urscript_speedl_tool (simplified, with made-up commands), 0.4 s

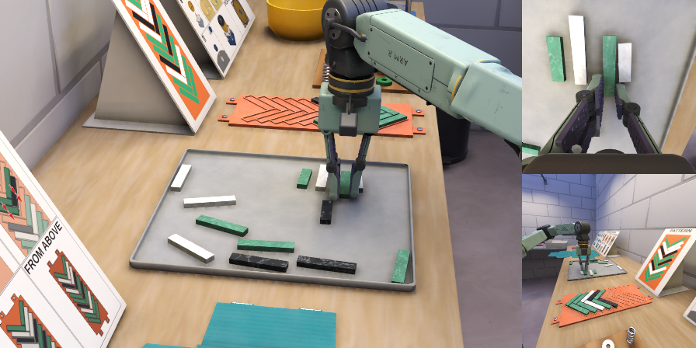R 127 561 1052, 0 100 0, 99 0 -13, 14. Base. Camera 586, 0 46 89, 100 -1 0

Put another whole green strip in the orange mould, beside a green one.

speedl(in_tool([0.005, -0.001, -0.042, 0.00, 0.00, 0.02]), a=5)
rq_move(254)
set_base([0.000, 0.000, 0.000])
